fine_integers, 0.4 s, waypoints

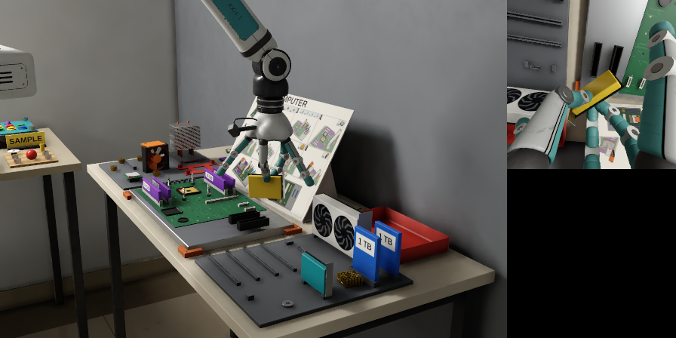R 642 -179 142, -1 1 -100, 81 58 0, 7, tips 0 -11 145, 103 -33 137, 6 10 145, -5 10 146, -103 -34 138. Base. Camera -169 -1200 555, 58 76 -29, 80 -60 0
64174,-17929,14227,-14277,-27793,-70,740,0,-1119,14518,10303,-3346,13738,625,1042,14515,-550,1041,14566,-10304,-3360,13769,0,0,0

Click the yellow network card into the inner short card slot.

65544,-8004,15672,-5337,-30596,-121,2808,0,2381,11421,9274,-3023,14375,-1108,-1639,11880,1251,-1959,11765,-10025,-3265,13995,-3,-8,0
